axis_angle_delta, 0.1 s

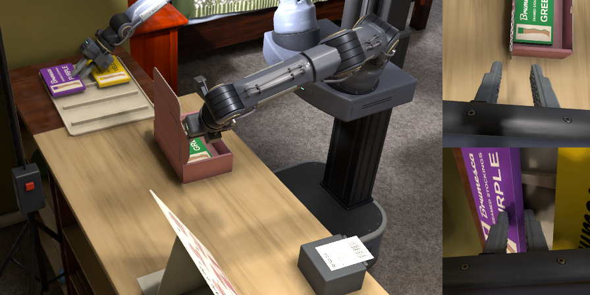R 708 -475 746, 74 -3 -67, -67 3 -74, 19. L 626 242 939, -6 -60 -80, -100 9 0, 34. Base. Camera 1226 1353 1870, -41 -68 -61, -87 49 4

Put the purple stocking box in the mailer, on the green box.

right position: 0.1 0.0 0.5; rotation: 0.31 0.93 0.20 0.1; gripper: 1.6
left position: 0.0 0.0 0.0
base: 0.0 0.0 0.0
